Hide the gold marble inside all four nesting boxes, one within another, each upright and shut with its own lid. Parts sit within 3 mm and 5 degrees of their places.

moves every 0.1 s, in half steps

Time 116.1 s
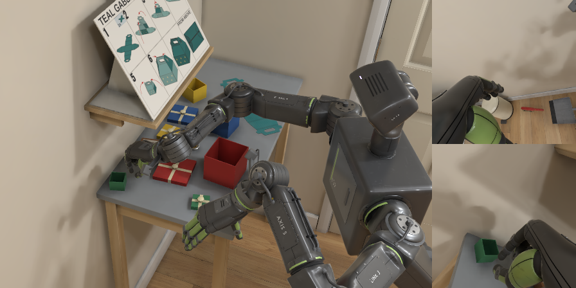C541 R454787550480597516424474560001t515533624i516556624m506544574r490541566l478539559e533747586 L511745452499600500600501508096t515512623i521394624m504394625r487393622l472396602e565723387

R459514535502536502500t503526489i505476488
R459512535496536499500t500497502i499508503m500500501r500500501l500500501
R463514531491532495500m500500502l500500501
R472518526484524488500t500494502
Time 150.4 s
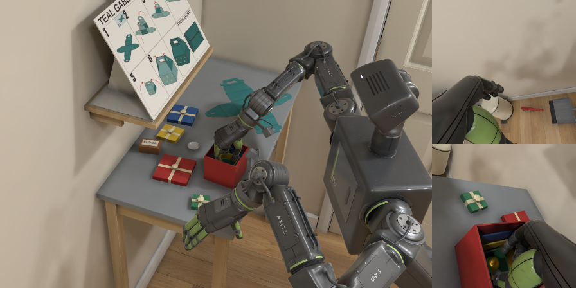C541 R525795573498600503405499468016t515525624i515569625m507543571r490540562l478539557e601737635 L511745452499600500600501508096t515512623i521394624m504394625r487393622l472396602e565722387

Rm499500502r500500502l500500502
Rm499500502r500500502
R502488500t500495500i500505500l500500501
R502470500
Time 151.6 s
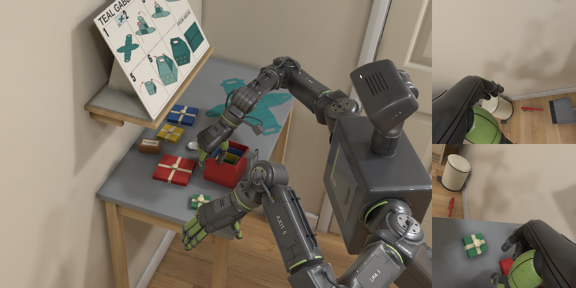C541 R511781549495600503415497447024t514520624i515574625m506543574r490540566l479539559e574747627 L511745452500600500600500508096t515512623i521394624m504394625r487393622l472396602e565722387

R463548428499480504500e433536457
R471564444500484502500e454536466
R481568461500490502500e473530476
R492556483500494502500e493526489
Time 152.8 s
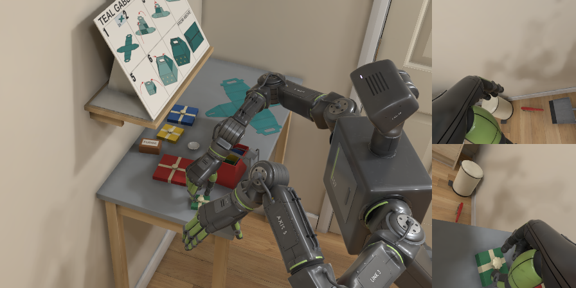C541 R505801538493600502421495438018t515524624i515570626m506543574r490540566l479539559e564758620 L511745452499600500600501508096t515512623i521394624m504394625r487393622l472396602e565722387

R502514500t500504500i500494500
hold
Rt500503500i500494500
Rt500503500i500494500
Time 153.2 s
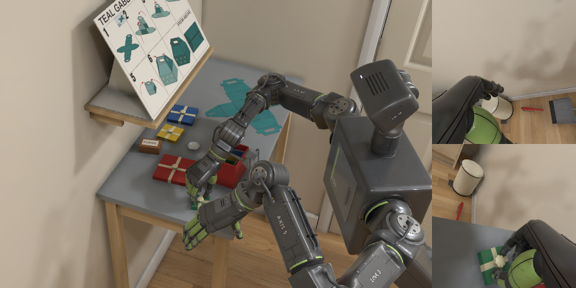C541 R505802538493600501421495438012t515527624i515565626m506543574r490540566l479539559e564759620 L511745452499600500600501508096t515512623i521394624m504394625r487393622l472396602e565722387

Rt500503500i500494500
Rt500504500i501494500
Rt500499500i500498499
Rt500504499i501494498m500500499r500500499
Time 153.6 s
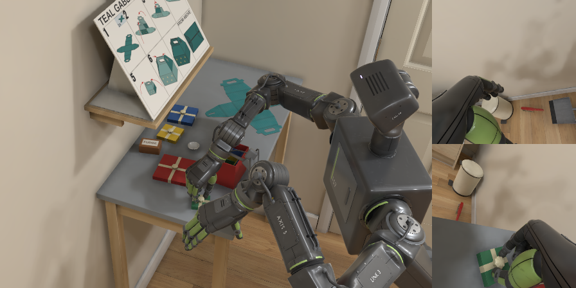C541 R505802538493600501421495438010t515527624i516561626m506543574r490540566l479539559e564759620 L511745452499600500600501508096t515512623i521394624m504394625r487393622l472396602e565722387

R502500500t500507498i501492497m500500497r500500497l501500497
Ri501493498
Rt501508498m500500497r500500497
Rm500500497r500500497l500500498
Rt501507499m500500497l500500498
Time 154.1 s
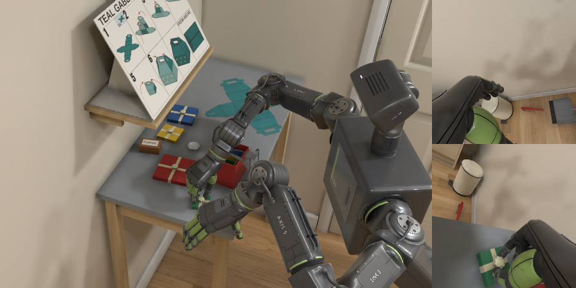C541 R505802539493600502421495438008t515529624i516560625m506544570r490540562l479539556e564759620 L511745452499600500600501508096t515512623i521394624m504394625r487393622l472396602e565722387

R502496498i501493498m500500497r500500497l500501498
R502480500
R502460500m500500497r500501498l501501498
R503434505
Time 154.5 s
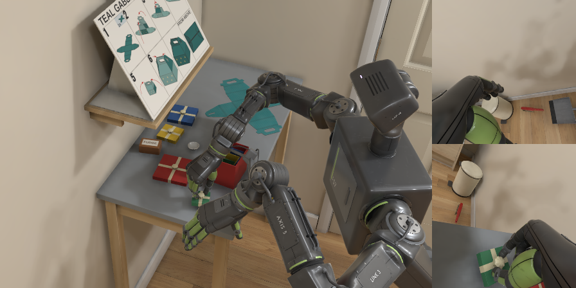C541 R505797539493600501421495439008t515529624i516560625m506544567r490540559l479540554e563757620 L511745452500600500600500508096t515512623i521394624m504394625r487393622l472396602e565722387

R507416509500502500500
R513408520500506502500m500501498r500501499l500501499
R520410531500510502500
R530420546498514502500
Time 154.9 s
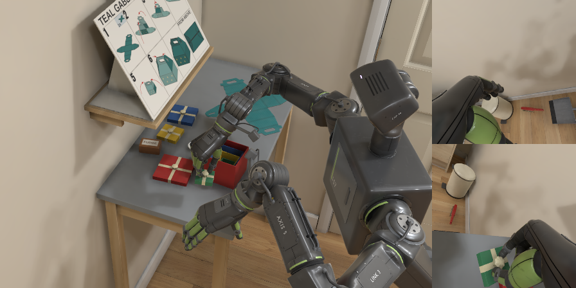C541 R508778544492600501418494443009t515529624i516560625m506545564r490541558l479541552e565750623 L511745452499600500600500508096t515512623i521394624m504394625r487393622l472396602e565722387

R538434562497518504500r500501499
R547454573497522504500
R550474579497524504500
R551496582497524506500
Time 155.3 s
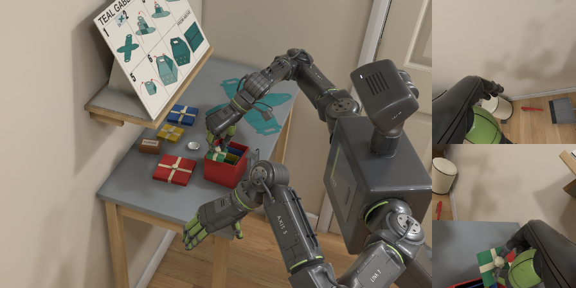C541 R518769561488599501410489458009t515529624i516560625m506545564r490542557l479542552e583742632 L511745452499600500600500507096t515512623i521394624m504394625r487393622l472396602e565722387

R550518577497522506500
R539546558498516502500
R527566540500512500500
R513562520
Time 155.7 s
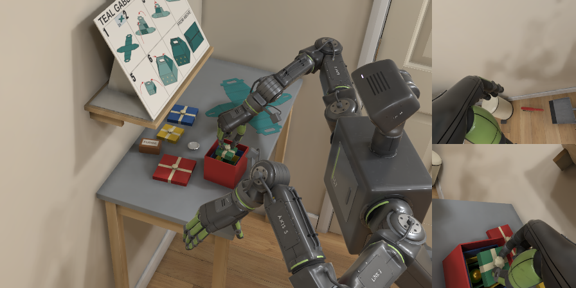C541 R525780572486599501406487469009t515529624i516560625m506545564r490542557l479542552e606733635 L512745452499600500600501508096t515512623i521394624m504394625r487393622l472396602e565723387

R505544507500502502500
R502522500
R502506498
hold
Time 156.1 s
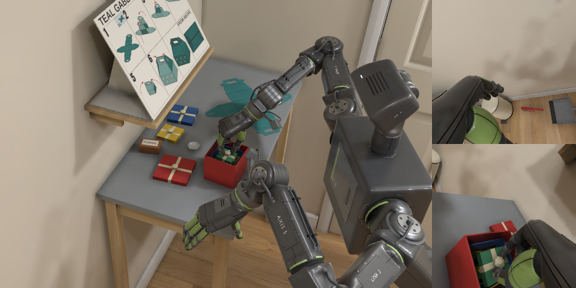C541 R525785573485599501406486469009t515529624i516560625m506545564r490542557l479542552e608732635 L511745452499600500600501508096t515512623i521394624m504394625r487393622l472396602e565723387

hold
hold
R502498500501500496500
R502502500503500494500
R500506498
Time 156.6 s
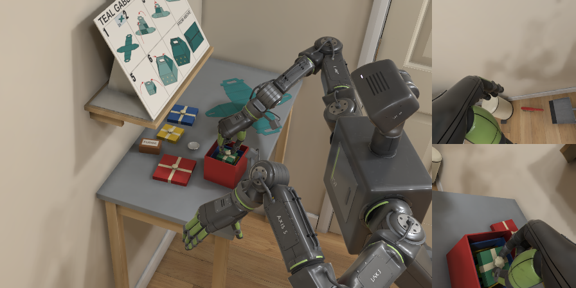C541 R526785573488599502406489469009t515529624i516560625m506545564r490542557l479542552e607733635 L511745452499600500600501507096t515512623i521394624m504394625r487393622l472396602e565722387

R502508498
R502508498
R502508498
R502510498
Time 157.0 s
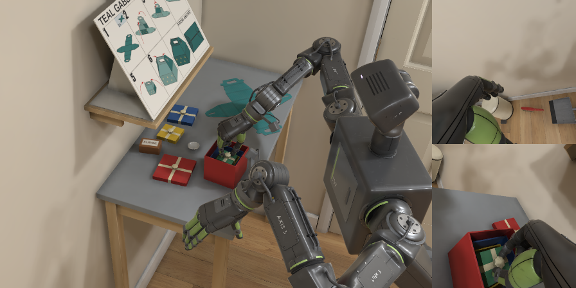C541 R526788573488599502406489469009t515529624i516560625m506545564r490542557l479542552e606733635 L511745452499600500600501507096t515512623i521394624m504394625r487393622l472396602e565722387

R504510499
R504508499
R502506498
R502506498
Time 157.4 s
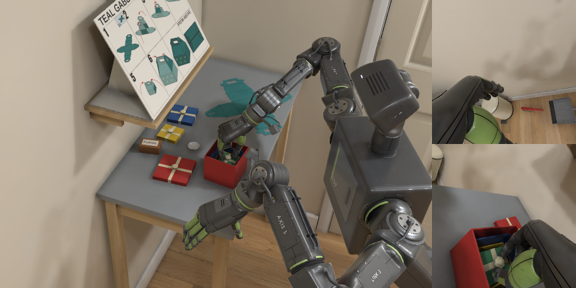C541 R526790573488599502406489469009t515529624i516560625m506545564r490542557l479542552e606733635 L511745452499600500600501508096t515512623i521394624m504394625r487393622l472396602e565722387

R500504498
hold
R500500498
R500502498500500498500t501508498i500494499
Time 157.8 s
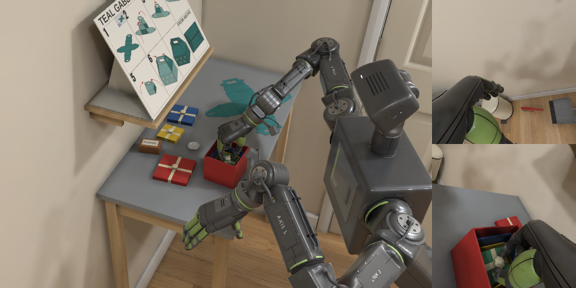C541 R526791572488599502406489469009t515529624i516560625m506545564r490542557l479542552e605734635 L511745452499600500600501508096t515512623i521394624m504394625r487393622l472396602e565722387

R498506498503500494500
R496506497504500488500
R496508497504500486500
R498506500t501507498i501492497
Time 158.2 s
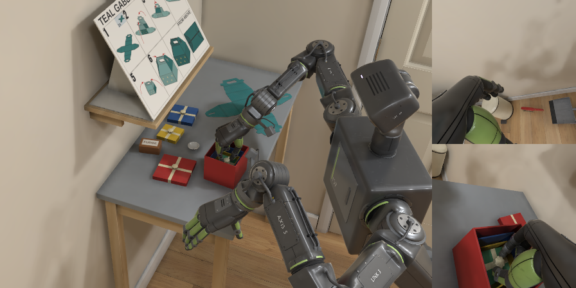C541 R525793572495600504405497469008t516529624i515561626m506545564r490542557l479542552e601736635 L511745452499600500600501508096t515512623i521394624m504394625r487393622l472396602e565722387

R502504498
hold
R502498498
hold
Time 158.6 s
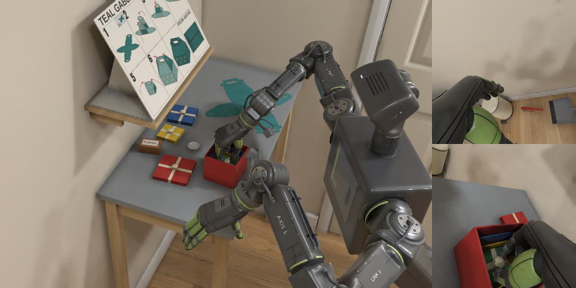C541 R525794572496600504405498469009t516529624i516560625m506545564r490542557l479542552e600737635 L511745452499600500600501508096t515512623i521394624m504394625r487393622l472396602e565722387

hold
hold
Rt500504499i500497499
Rt499500500i500499500
Rt500498500i500502500
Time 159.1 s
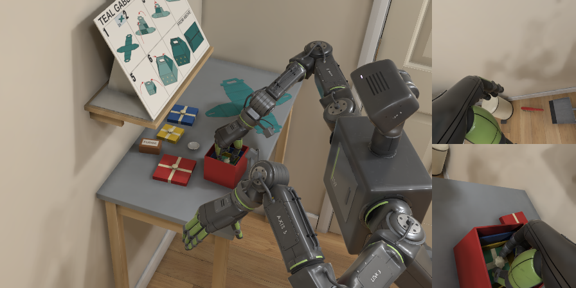C541 R525794572496600504405498469010t515528624i515561626m506545564r490542557l479542552e600737635 L511745452499600500600501508096t515512623i521394624m504394625r487393622l472396602e565722387

Rt500496500i499504500
Rt500494500i499509500m500500502r500500502l500499502
Rt500496500m500499505l500498504
Rt500499500i500504500m500500504r500499506l500500503
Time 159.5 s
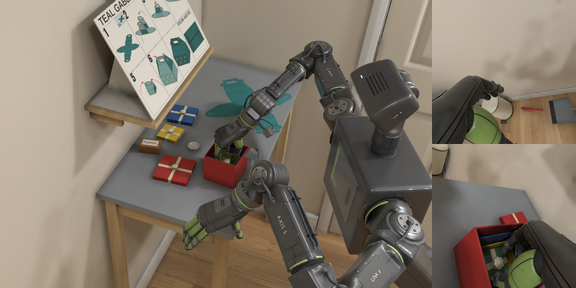C541 R525794572496600504405498469019t515523624i515569626m506544567r490542559l478540555e600737635 L511745452499600500600501508096t515512623i521394624m504394625r487393622l472396602e565722387

Rt500501500m500499506l500500503
Rm500500505r500499505l500500502
Rm500499504r500499503
R502488500m500500502r500500502l500500501
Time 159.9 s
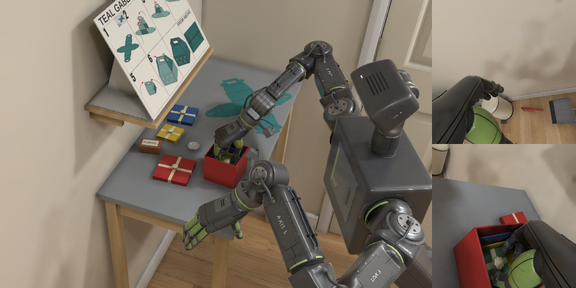C541 R525794572496600504405498469018t515524624i515570626m506543573r490540565l478540557e600737635 L511745452499600500600501508096t515512623i521394624m504394625r487393622l472396602e565722387

R502470500m500500502r500500501l500500501
R498446502l501499502
R491424509
R474424525
